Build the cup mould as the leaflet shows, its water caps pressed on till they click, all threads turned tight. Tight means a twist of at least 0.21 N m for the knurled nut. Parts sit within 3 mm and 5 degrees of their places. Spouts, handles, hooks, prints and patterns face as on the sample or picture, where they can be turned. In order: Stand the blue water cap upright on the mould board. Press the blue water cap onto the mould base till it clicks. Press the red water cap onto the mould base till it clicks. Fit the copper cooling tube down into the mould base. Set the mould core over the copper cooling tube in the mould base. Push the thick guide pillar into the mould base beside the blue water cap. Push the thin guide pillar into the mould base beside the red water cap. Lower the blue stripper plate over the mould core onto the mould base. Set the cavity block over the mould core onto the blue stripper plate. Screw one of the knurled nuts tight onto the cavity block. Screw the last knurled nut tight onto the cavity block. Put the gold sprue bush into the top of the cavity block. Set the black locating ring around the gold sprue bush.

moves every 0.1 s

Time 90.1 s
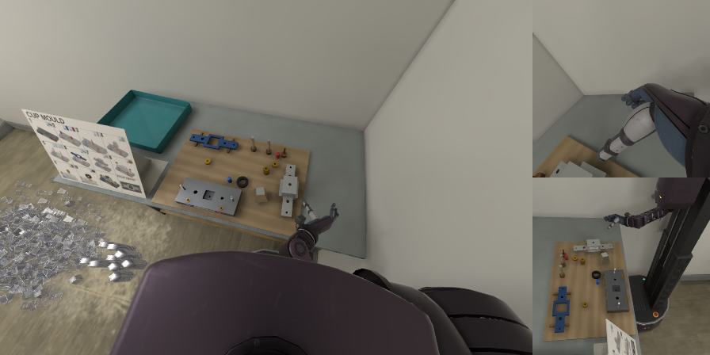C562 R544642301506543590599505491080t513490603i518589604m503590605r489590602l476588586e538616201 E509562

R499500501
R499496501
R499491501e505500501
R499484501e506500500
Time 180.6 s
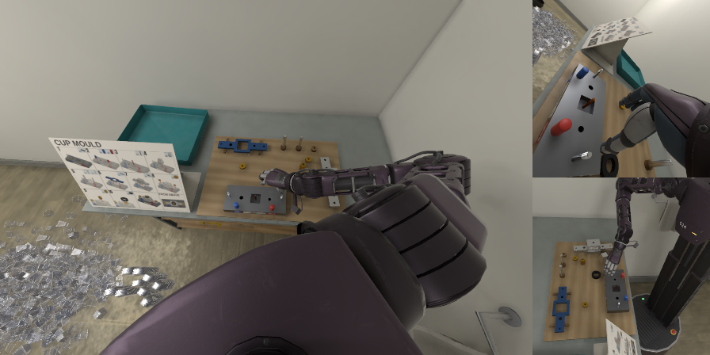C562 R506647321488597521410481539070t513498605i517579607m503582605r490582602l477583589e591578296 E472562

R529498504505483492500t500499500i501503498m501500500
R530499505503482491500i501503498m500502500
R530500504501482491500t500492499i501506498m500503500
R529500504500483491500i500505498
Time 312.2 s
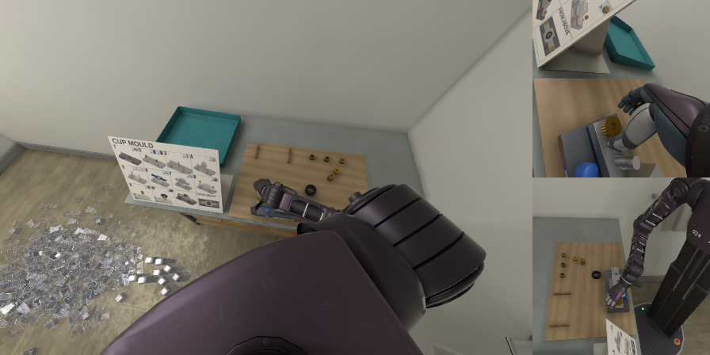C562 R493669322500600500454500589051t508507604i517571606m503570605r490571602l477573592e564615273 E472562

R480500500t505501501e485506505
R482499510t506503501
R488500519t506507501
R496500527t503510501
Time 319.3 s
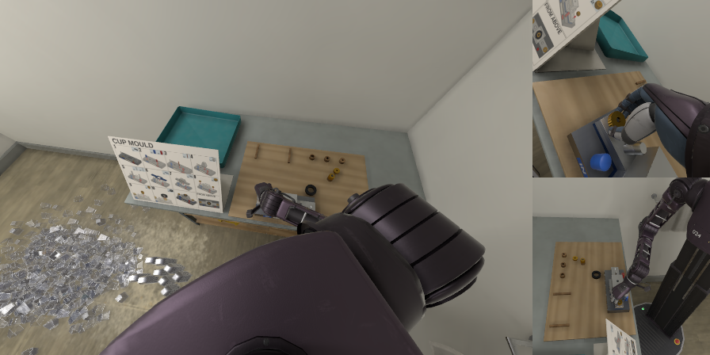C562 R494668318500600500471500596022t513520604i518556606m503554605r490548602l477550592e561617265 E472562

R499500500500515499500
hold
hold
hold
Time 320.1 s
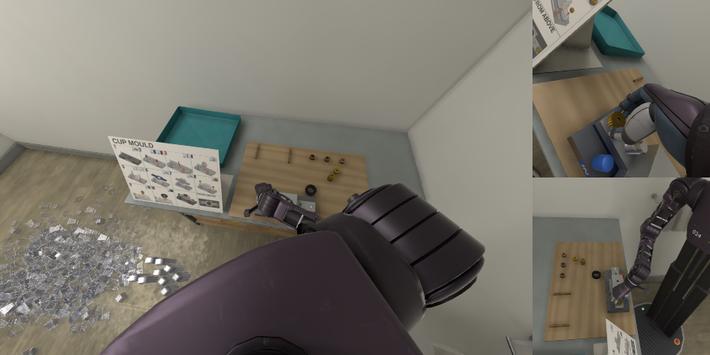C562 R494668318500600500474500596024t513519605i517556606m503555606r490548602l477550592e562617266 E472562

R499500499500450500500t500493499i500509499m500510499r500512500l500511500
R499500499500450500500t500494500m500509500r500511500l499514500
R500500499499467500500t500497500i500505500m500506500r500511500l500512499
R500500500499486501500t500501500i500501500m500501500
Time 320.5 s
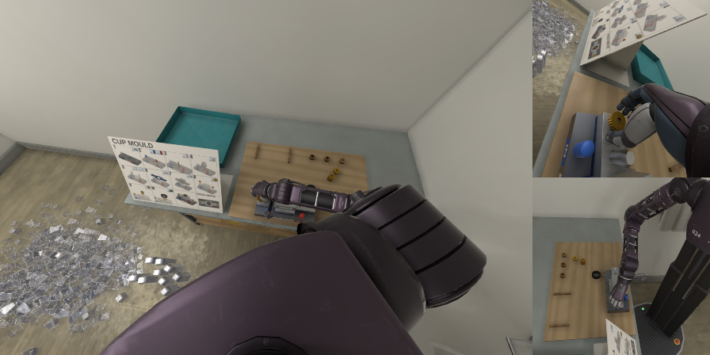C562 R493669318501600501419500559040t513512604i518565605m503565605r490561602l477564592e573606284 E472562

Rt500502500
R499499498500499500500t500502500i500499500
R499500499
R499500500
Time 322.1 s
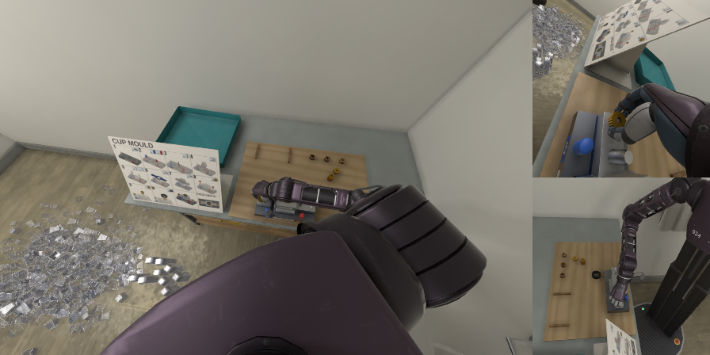C562 R493668318500600500418500557022t513520604i518555605m503555605r490549602l477551591e574605285 E472562

hold
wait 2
R499500500500509500500
R499500500500518500500
R500500500500523500500
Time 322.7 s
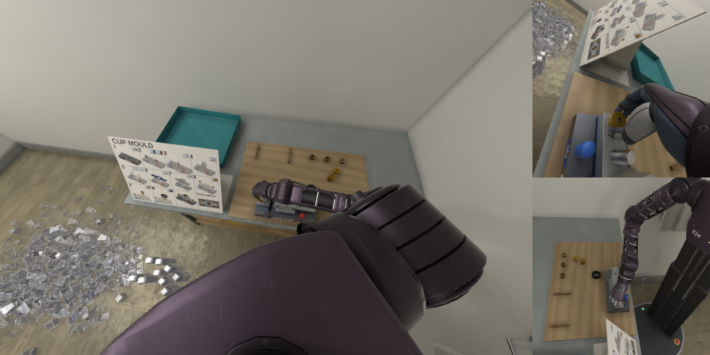C562 R493668318500600500422500563022t512520604i518555605m503554605r490548602l477550591e572607281 E472562

R500500501500524500500t504524492i499486495e488515475
R500500501500524500500t506526491i499484495m500491497
R500500501501524499500t507529489i499483494m500490496
R500500501501523499500
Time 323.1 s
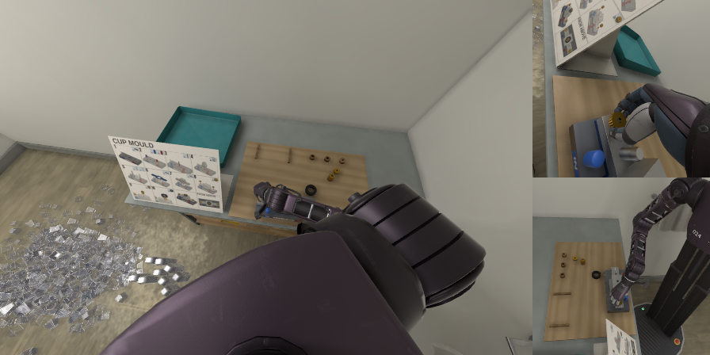C562 R494669318500600500449500586021t510520604i519555606m503555605r490548602l477550591e567613272 E472562

R500500501500524499500m501490496
R500500501500524500500
R500500501500522500500
R500500501500515500500t509528489i497483493
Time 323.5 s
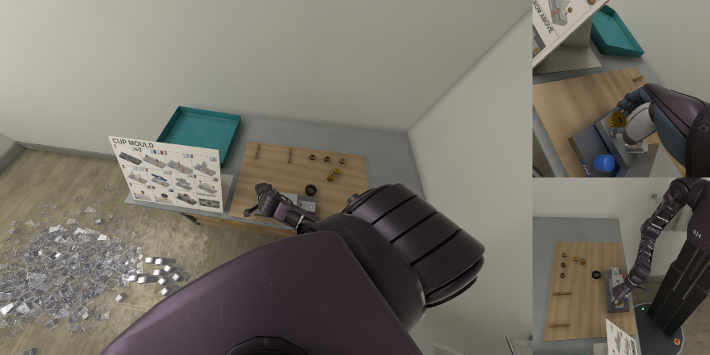C562 R494669318500600500479500598021t509521604i520555606m503555605r490548602l477550591e559618263 E472562

hold
R499500500t511528489i497482493
hold
hold
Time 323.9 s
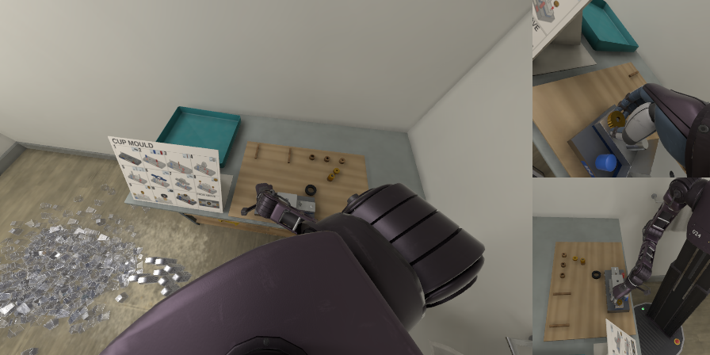C562 R494669318500600500484500599021t510521604i519555605m503553605r490548602l477550591e556619261 E472562

hold
R498500500500495500500t508522493i498486496m500494498
R498500500500488500500t503508499i499495499m500498500
R497500500500473500500t500499500i500501500m500501500r500501500l500501500e528486528
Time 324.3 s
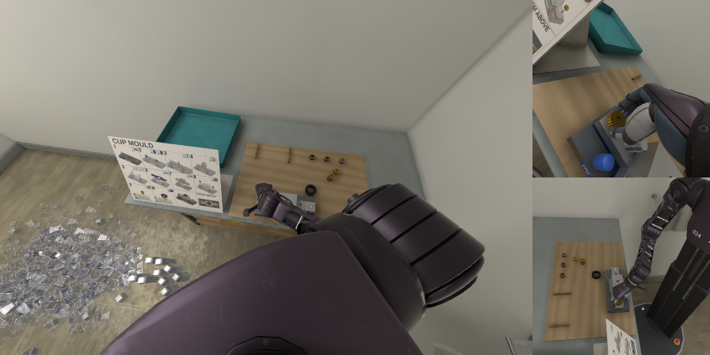C562 R494669318500600500474500596022t511520604i518556606m503554606r490548602l477550591e559618263 E472562

R497500500500458500500t499497500i501503500m500503500r500504500l500504500
R498500499500449500500t499496499i501505499m500505499r500506500l500506500
R499500499500451500500t501493499i500509499m501510499r500514500l498514500
R500500499500468500500t502495500i499506500m501509500r500513500l500512500
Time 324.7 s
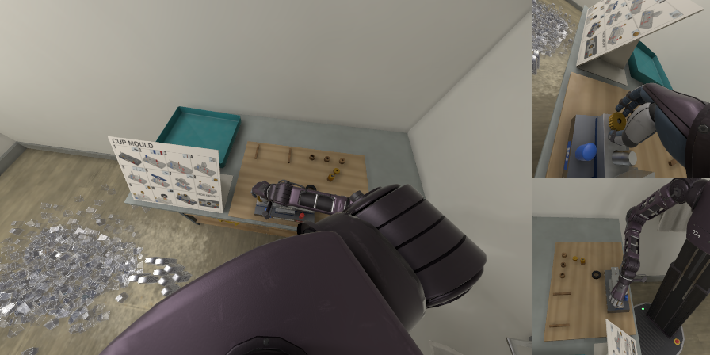C562 R493669318500600501421500562035t510514604i519562605m503561605r490558602l476560592e572608281 E472562

R500500500500487500500t502498500m500505500l500509500
Rl501504500
Rt501502500
hold
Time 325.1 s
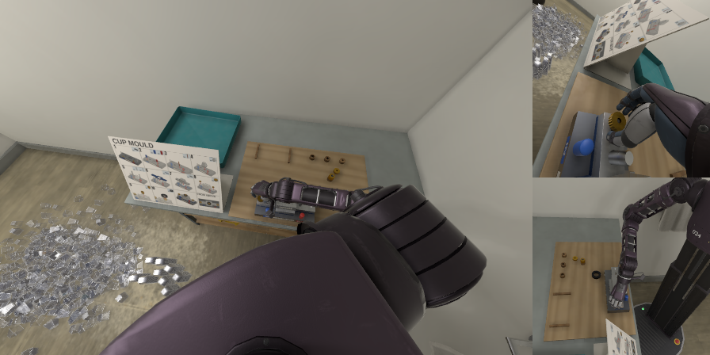C562 R493669318500600501418500557038t512514604i518564606m503564605r490564602l477566592e574605285 E472562

Rt501505501i499494500m500496501r500495500l500494500
Rl500494500
Rt500504500i500494499m500495500r500495500
Rt500505500i500494500m500494500r500495500l500495500
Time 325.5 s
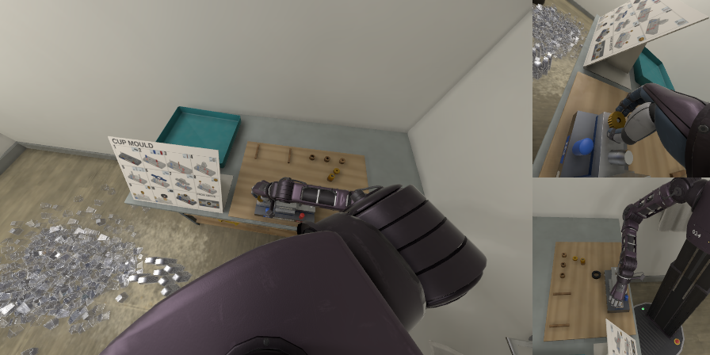C562 R493669318500600501418500558029t513518605i518558605m503560606r490559602l477561592e574605285 E472562

Rt500505500i500494500m500494500r500495500l500495500
Rt500499500i500501500m500495500r500495500l500495500
Rt500499500m500494500r500495500l500495500
Ri500501499m500494499r500495500l500495500
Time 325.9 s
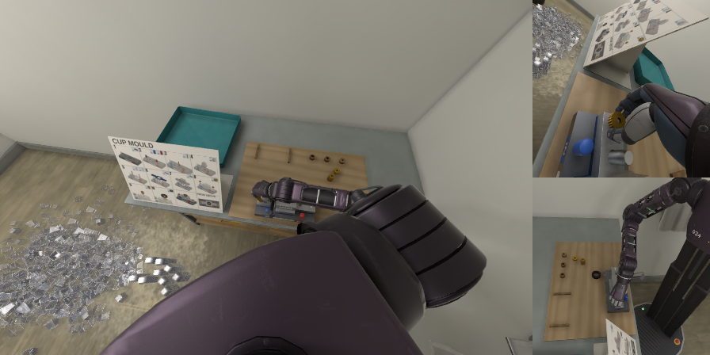C562 R493669318500600501418500558026t512517605i518558605m503554606r490553602l477554592e574605285 E472562

Rt501509499i500494499m500498499r500495500l500496500
Rt501518496i500489498m501496498
Rt501517496m501497498
Rt501518495i499490498m501495498
Rt502520494i499489497m500494497
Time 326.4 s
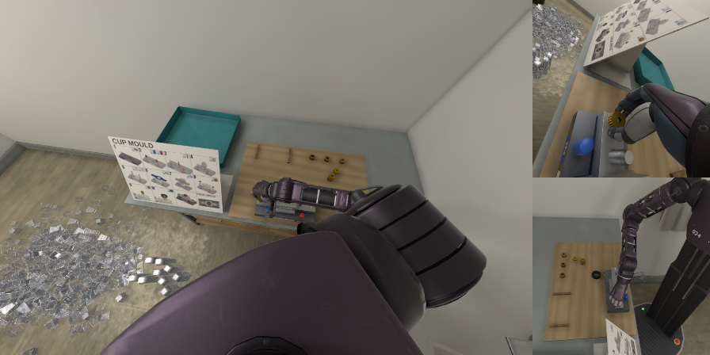C562 R493669318500600501418500558022t513520604i518556606m503554606r490549602l477551592e574605285 E472562

Rt502521494i499487496m500493497
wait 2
R499500500500508500500
R499500500500517500500
R499500500500523500500
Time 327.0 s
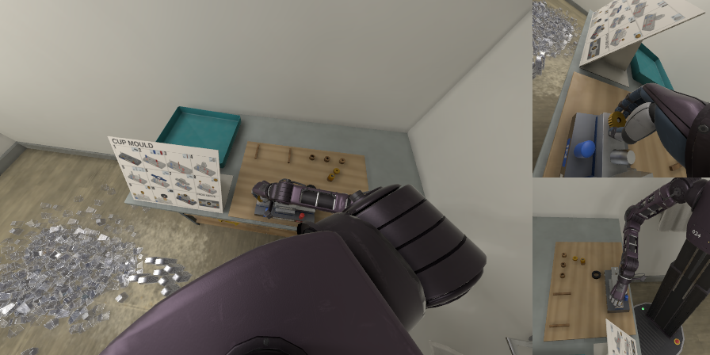C562 R493669318500600500425499566022t511520605i518556605m503554605r490549602l477551592e572607281 E472562

R499500500500524500500t504524492i499486496
R500500500500524499500t507527491i499485495m501491497
R500500501500524499500t509529489i499484494m501490496e483514477
R499500500500523500500t510528489i498484494
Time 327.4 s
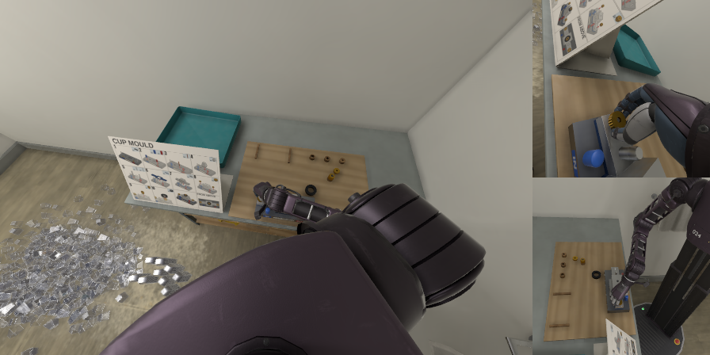C562 R494669318500600500449500586021t507521604i519555605m504554605r490549602l477551592e567614271 E472562

R499500500500524500500t512528489
R499499500500524500500i497484494
R499499500500523499500t514528490i498483494
R499500500500515499500
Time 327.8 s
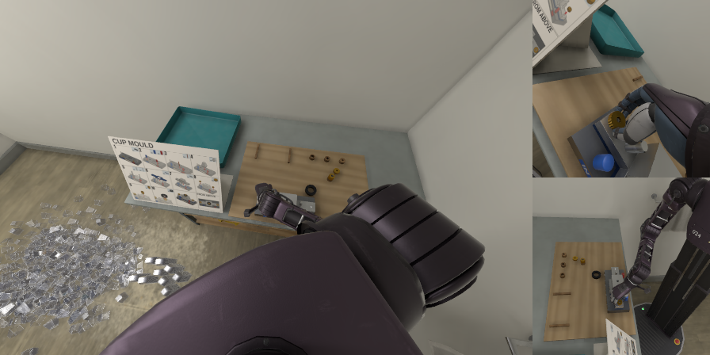C562 R494669318500600500479500598020t506522604i519555605m504554605r490549602l477551592e558618262 E472562

Rt515528489
hold
Rt515528489i498482493m500494498
hold
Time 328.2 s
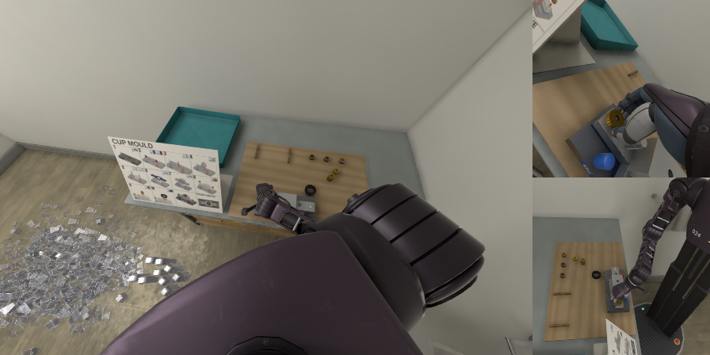C562 R494669318501600500485500599018t509523604i519556606m504551604r490549602l477551592e556619261 E472562

R494499499500498500500t508514496i499490497m500498499
R495499499500494500500t499500500i501500500m501500500
R495499500500490501500t500498500i501502500m500502500r500502500l500502500
R495500499500489501500t500496500i500504500m500504500r500505500l500505500
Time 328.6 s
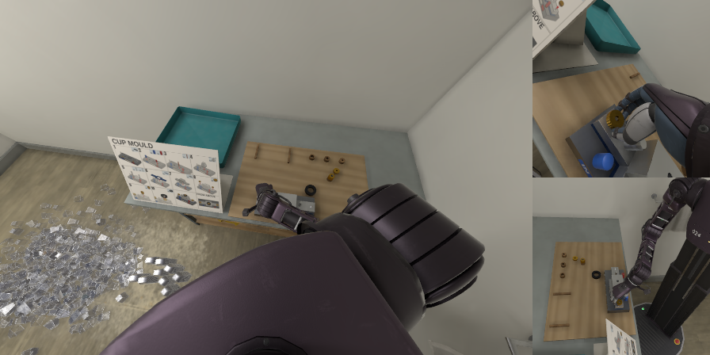C562 R494669318501600500480500598021t508521604i519557606m504552605r490549602l477551592e558618262 E472562

R496500499500490500500t502491500i500510500m500511500r500512500l499511501
R497500499500492500500t505492500i499507500m500512500r500511500l500512500
R499499500500495500500t505495500m500510500r500511500l500511500
Rt503499500m500504500
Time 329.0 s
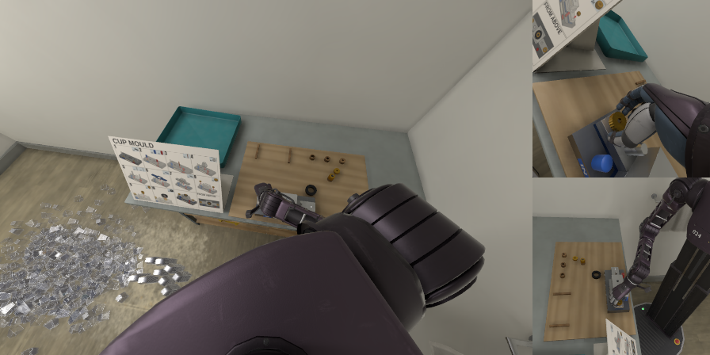C562 R494669318500600500468500595040t511512604i518565606m504565605r490561602l477564592e561617265 E472562

R500500500t501501500m500500501
hold
Rt500501500m500499500
R499499500t500497501i499504500m500503500r500504500l500504500
R499493500
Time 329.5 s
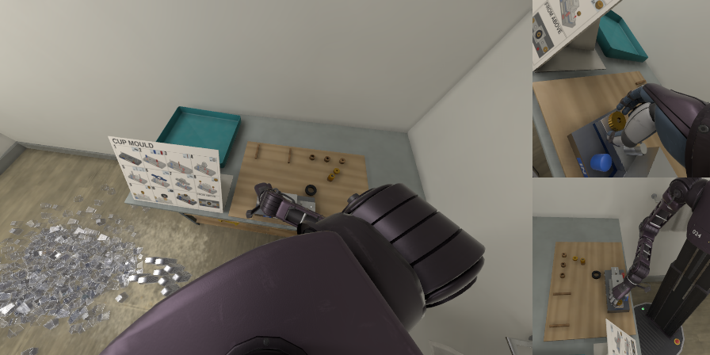C562 R494669318500600500468500595039t512513604i518565606m504565605r490565602l477567592e561617265 E472562

R500485501
R506477503e511495508
R514472507500501500500
R529473513500503500500
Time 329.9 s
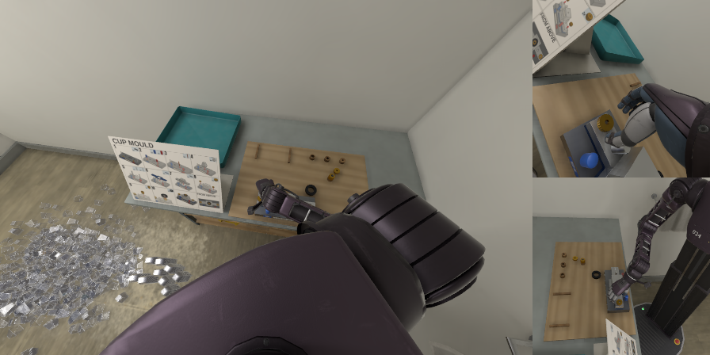C562 R495662319500600501468500595046t512510605i517569606m504568606r490569602l477571592e565615267 E472562

R541479519500504500500
R549487522500504500500
R551493523500504500500
R552498524500505499500
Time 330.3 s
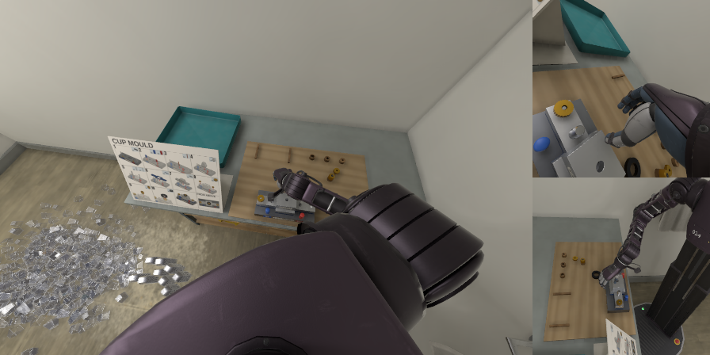C562 R514654327500600500473500596046t512510605i517569606m504568606r490569602l477571592e579606270 E472562

R552500524500506499500e533469507
R552503524500506499500
R552505524500505500500
R551507524500505500500
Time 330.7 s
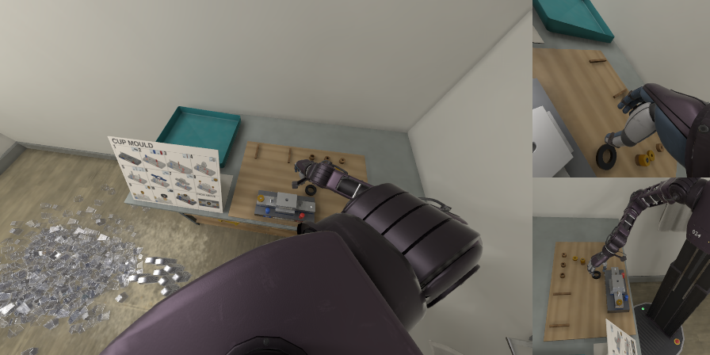C562 R533655336500600500480500598046t512510605i517569606m504568606r490569602l477571592e591594272 E472562

R552508524500506500500
R551510523500506499500
R551512524500506499500
R550515523500505499500
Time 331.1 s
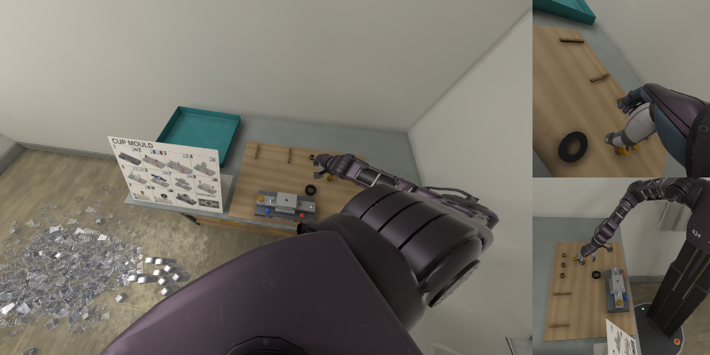C562 R556659347500600499488501599046t512510605i517569606m504568606r490569602l477571592e596586275 E472562

R550516523501505500500
R548519522501505500500
R545522521500505499500
R538524518500504499500
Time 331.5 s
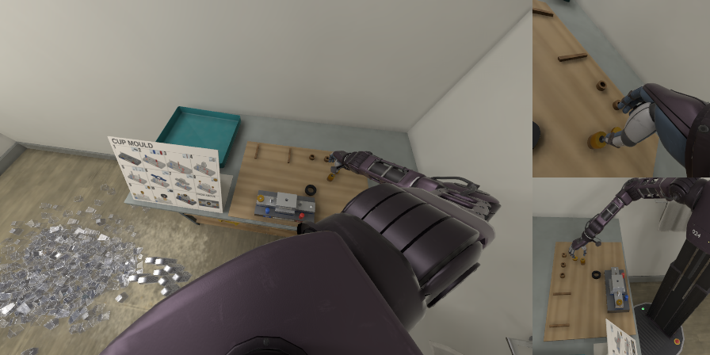C562 R575667355500600500495500600046t512510605i517569606m504568606r490569602l477571592e595584281 E472562

R530524514500503499500
R518521508
R509516504
R502509501
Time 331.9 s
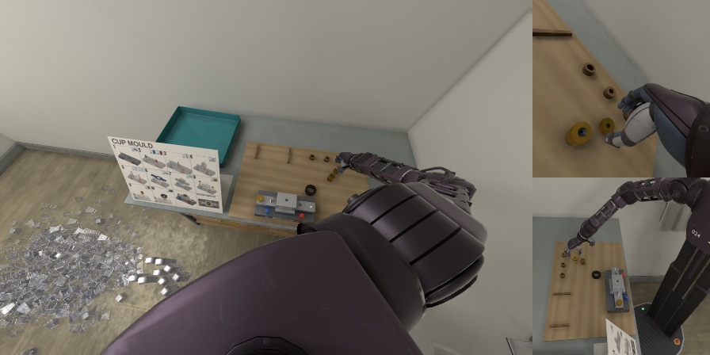C562 R584675359500600500497500600046t512510605i517569606m504568606r490569602l477571592e591586287 E472562

hold
R498500499500501500500
hold
hold
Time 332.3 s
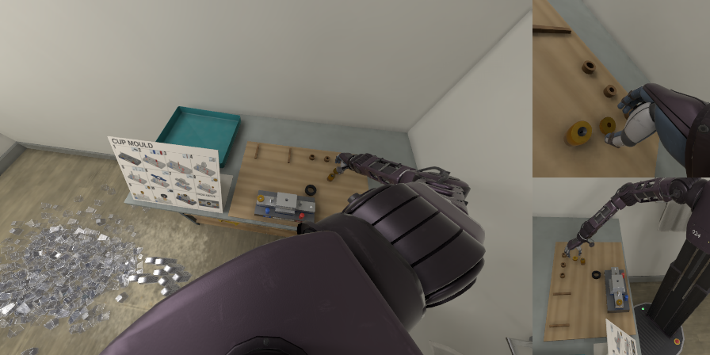C562 R585676360500600500498500600046t512510605i517569606m504568606r490569602l477571592e590587288 E472562

R499499499
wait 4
R498499498
hold
hold
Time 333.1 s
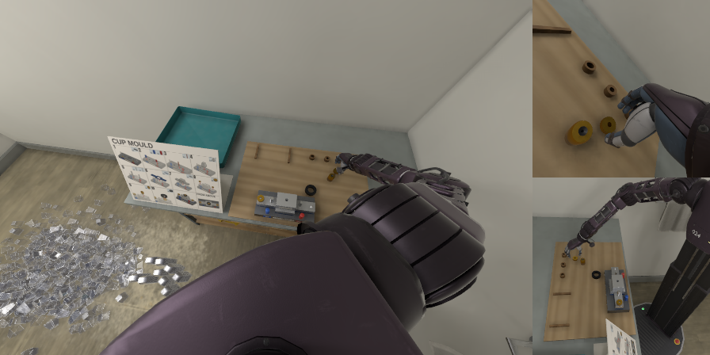C562 R585676359500600500498500600046t512510605i517569606m504568606r490569602l477571592e590587287 E472562

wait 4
R499503499t501502500i500499500m500499500r500497500l500496500
R498507499t501507499i500497499m500498499
R498512499t501502500i500499500m500499500r500497500
R498515499t500506499i500496500m500497500
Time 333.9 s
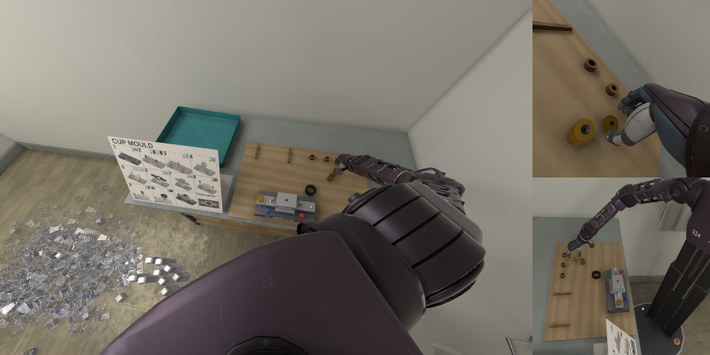C562 R584679359500600500498500600040t513514605i517567605m504567605r490566602l477567592e589589288 E472562

R499514499t500501500i500499500m500499500
R499510500t500506499i500496500m500498500
Rt500498500i500499500
Rt500498500
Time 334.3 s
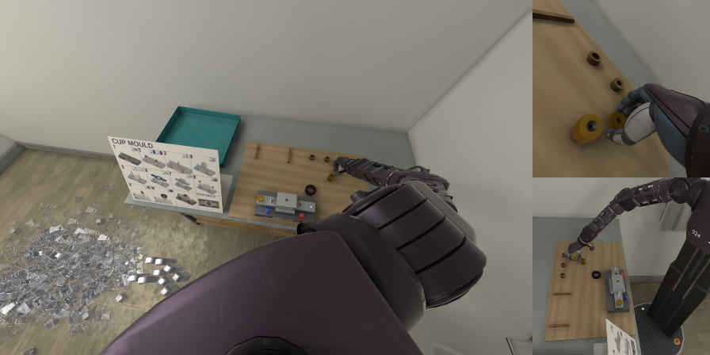C562 R585684359500600500498500600035t513517604i517564605m504565605r490565602l477567592e585591291 E472562

hold
hold
Rt500504500i500495500m500495500r500495500l500496500
hold
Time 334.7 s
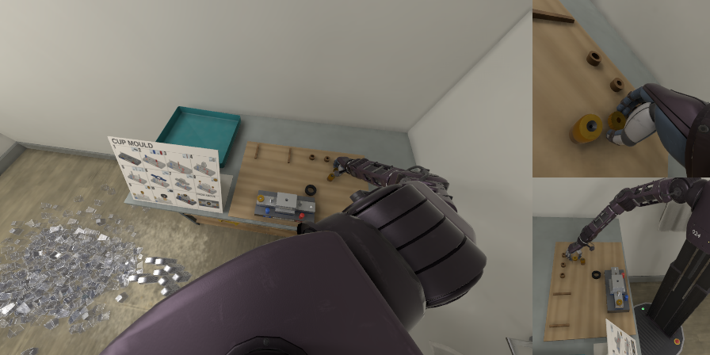C562 R585684360500600500498500600034t513516604i517562605m504563605r490563602l477565592e585591291 E472562

Ri500495500m500495500r500495500l500496500
Rt500504500i500495500m500495500r500495500l500496500
Rt500504500i500495500m500495500r500495500l500496500
Ri500494500m500495500r500495500l500496500
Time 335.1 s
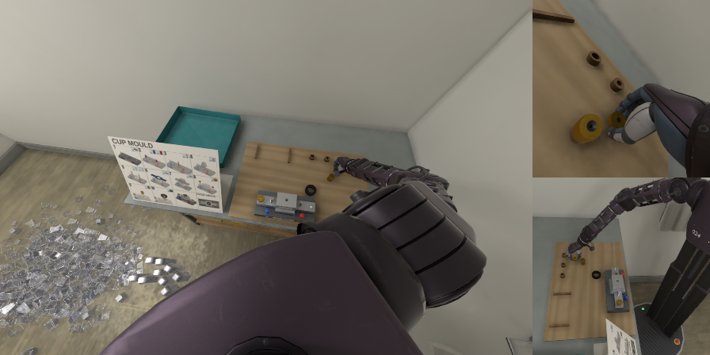C562 R585684360500600500498500600026t513519605i517557606m504557605r490557602l477560592e585591291 E472562

Rt500499500i500499500m500495500r500495500l500495500
Rt500503499i500497499m500499499r500494500l500492500
Rt500509498i500496498
Rt501514497i500494498m500500499
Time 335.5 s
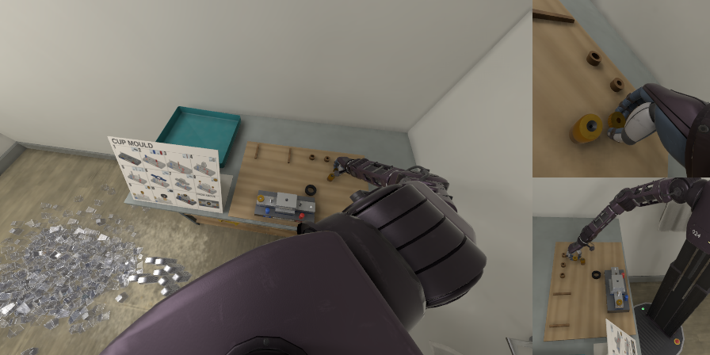C562 R585684360500600500498500600025t513519604i517557605m504556605r490551602l477553592e585591291 E472562

Rt501514497i500493498m500498499
R498499499m500497499
Rt501511498m500496499
hold
hold
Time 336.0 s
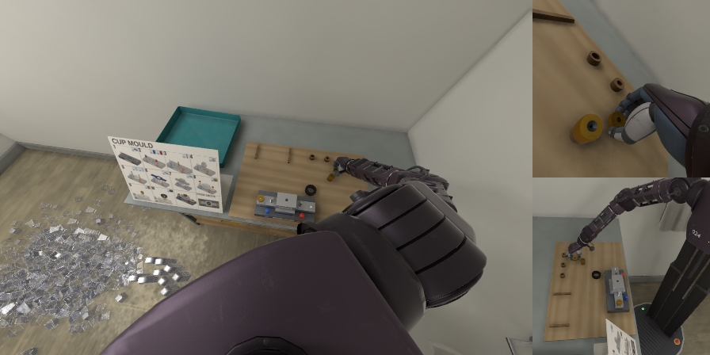C562 R585684360500600500498500600023t513520604i518557605m504556605r490550602l477552592e585591291 E472562

R498492498
R498485498500499500500
R496474495501496500500
R493467491500494500500
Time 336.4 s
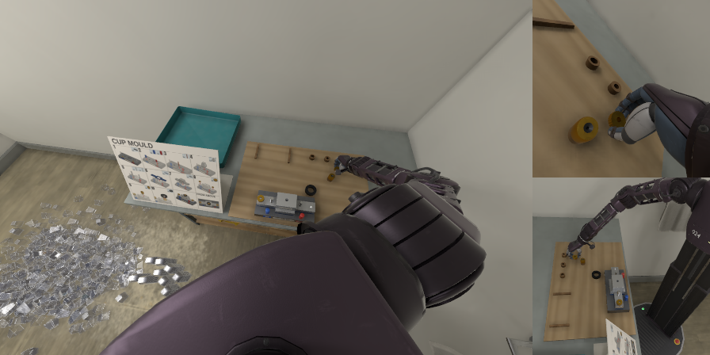C562 R584679359500600500496500600023t513520604i518557605m504556605r490550602l477552592e589588288 E472562

R485463482500491500500
R477463473500489500500
R471469464500487500500
R467476459500485500500
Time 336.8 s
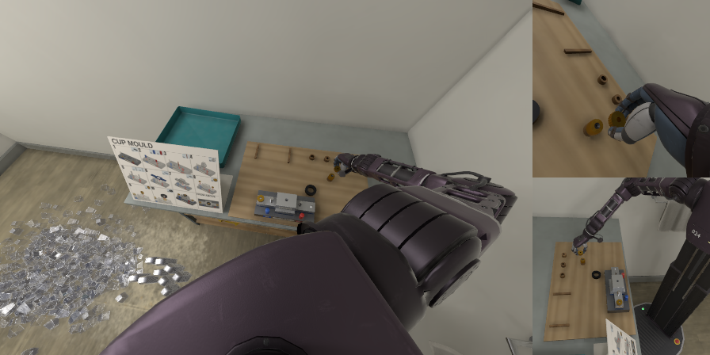C562 R577665350501600500482500598023t513520604i518557605m504556605r490550602l477552592e599578279 E472562

R465485456500484500500
R464491455500484500500
R464495455500484501500
R465498456499485501500
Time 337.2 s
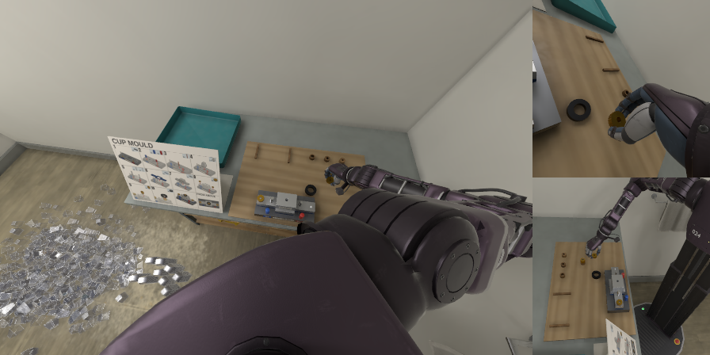C562 R564660333501600501462500592023t513520604i518557605m504556605r490550602l477552592e603575268 E472562

R464501456499486500500
R465503458500487500500e499505482
R470505463500489500500e498507484
R475505469500492501500e497507486
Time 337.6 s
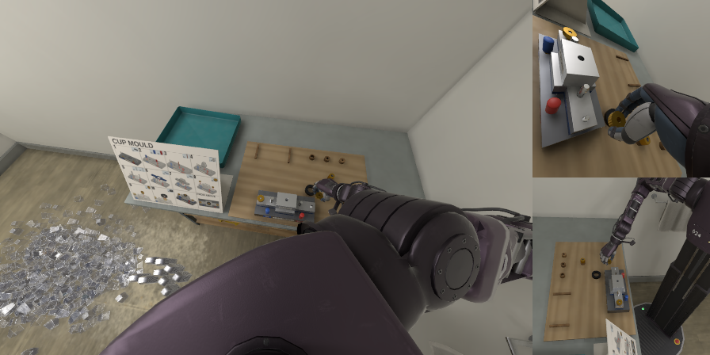C562 R552661318501600501447500585023t513520604i518557605m504556605r490550602l477552592e602578260 E472562

R481505477499495501500e496508489
R486505484499496500500
R492503493
hold
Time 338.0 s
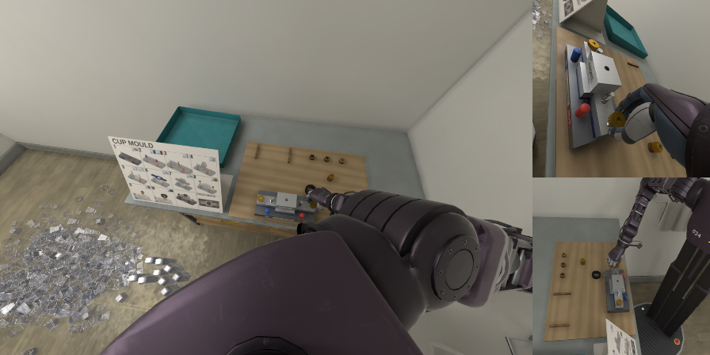C562 R545663309500600500441500581023t513520604i518557605m504556605r490550602l477552592e601581256 E472562

Rt502511497
hold
hold
hold
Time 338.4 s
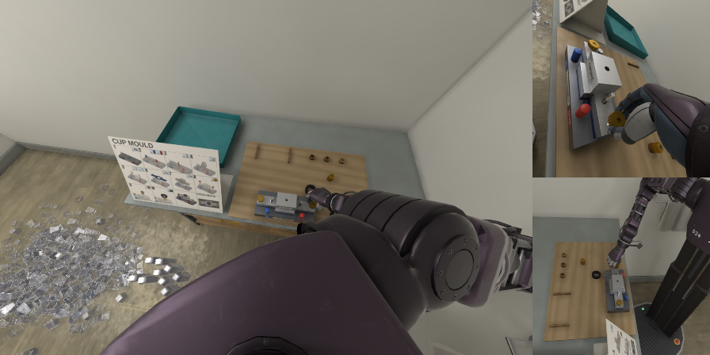C562 R545663309500600500441500581023t513520604i518557605m504556605r490550602l477552592e601581256 E472562

R499500500
R499500501
hold
R499500501
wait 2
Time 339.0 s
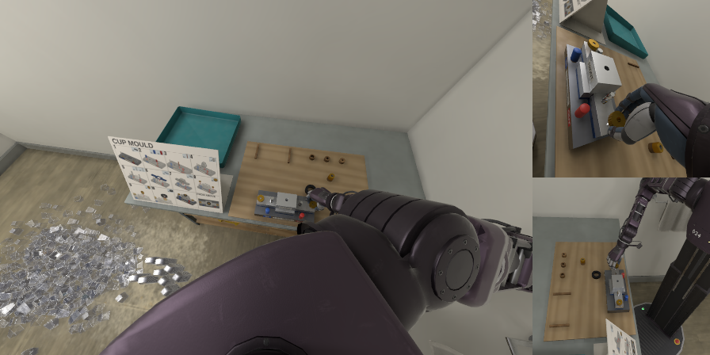C562 R545663309500600500441500581023t513520604i518557605m504556605r490550602l477552592e601581257 E472562

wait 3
R499500501
R500501502499500501500
R500502501
R499503501
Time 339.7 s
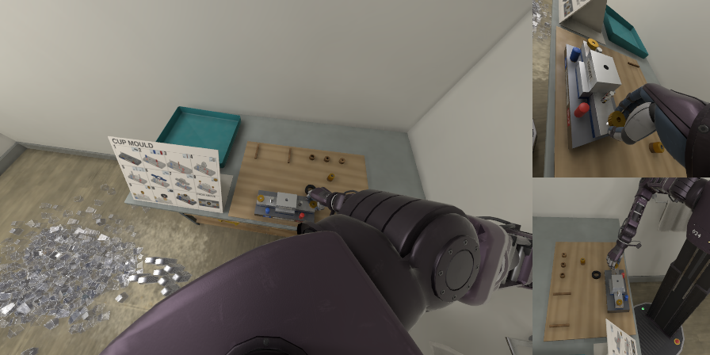C562 R545664310499600499441500581023t514520604i518557605m504556605r490550602l477552592e601580258 E472562

R498504500
R498504500
R499504500
R499503500
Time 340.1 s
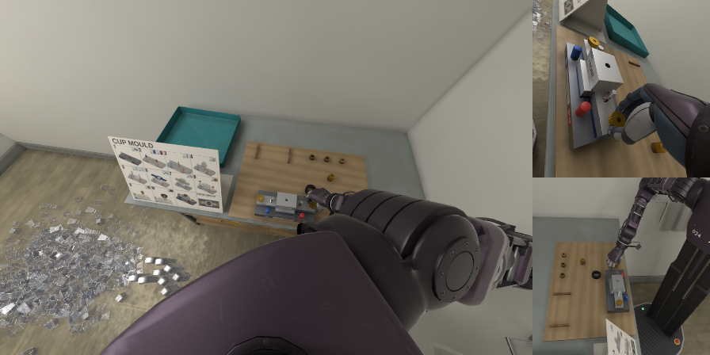C562 R545666310499600499441500581023t514520604i518557605m504556605r490550602l477552592e601581258 E472562

hold
Rt500511498
hold
hold
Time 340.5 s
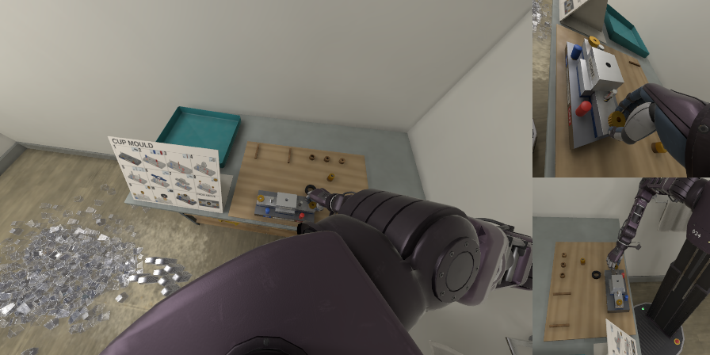C562 R545666310499600499441500581023t513520604i518557605m504556605r490550602l477552592e600582257 E472562

R499501500
R499503500
R499503500
R499502500500501500500
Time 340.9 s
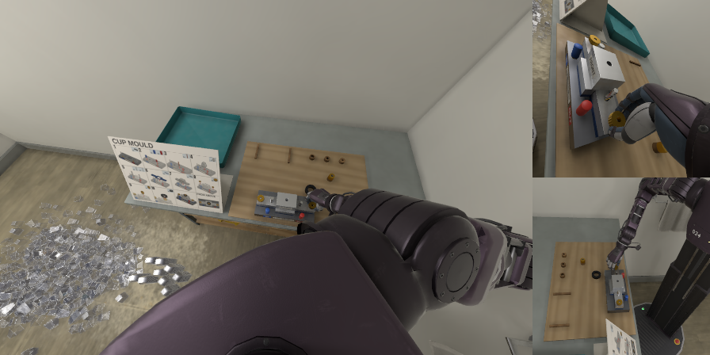C562 R545667310499600499441500581023t513520604i518557605m504556605r490550602l477552592e600582257 E472562

R499501500500508500500
R499501500500515500500
R499500500500520500500
R499500500500521500500
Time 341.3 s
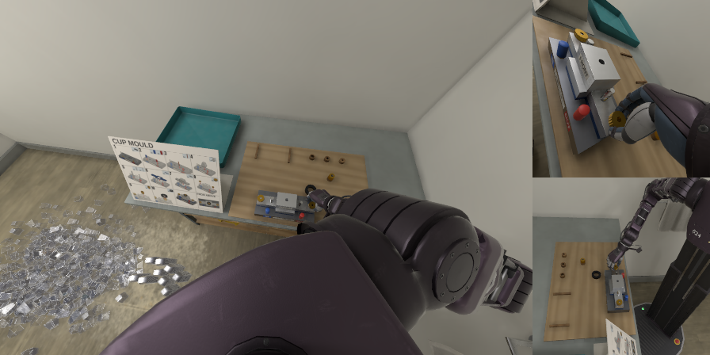C562 R545667310499600499455500589023t512521604i518557605m504556605r490550602l477552592e597587250 E472562

R499501500500521500500
R499501500500519500500
R499500500500512499500
hold
